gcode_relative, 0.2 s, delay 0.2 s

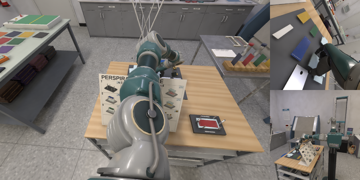R -61 -743 29, -1 -27 -96, 100 -1 0, 42, tips 15 8 125, 14 85 126, 6 44 68, -10 41 60, -21 39 55. Base. Head -86 50. Camera 54 -84 640, 5 -64 -77, -100 -7 0

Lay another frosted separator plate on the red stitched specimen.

G91 G1 X-0.8 Y-11.0 Z-0.5 A0.0 B0.0 C0.0 S41.7
M100 (middle) 0.0 -0.1 1.4
M100 (ring) 0.1 0.7 0.7
